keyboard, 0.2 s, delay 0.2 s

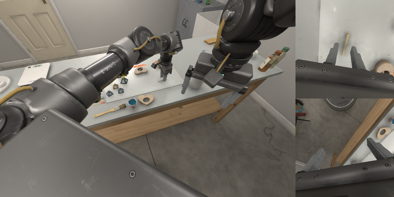R 169 276 217, 0 100 0, -89 0 45, 110. L 105 553 597, 0 100 0, -33 0 94, 32. Camera 588, 0 80 60, 100 0 0

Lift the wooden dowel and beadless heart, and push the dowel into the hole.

L> d1 f1
